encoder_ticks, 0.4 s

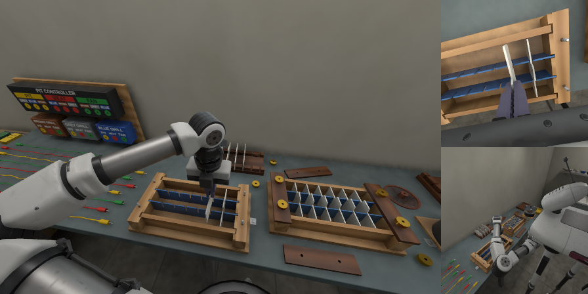R joints -88 102 72 134 69 94 130, 549 103 988, 0 0 -100, 2 -100 0, 2. Torso joints 607. Base. Camera 254 16 1410, 77 15 -63, 19 -98 0
1047,3205,2868,3568,2834,3122,3532,2,607,0,0,2048

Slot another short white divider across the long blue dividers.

1046,3193,2895,3580,2862,3108,3528,0,607,0,0,2048
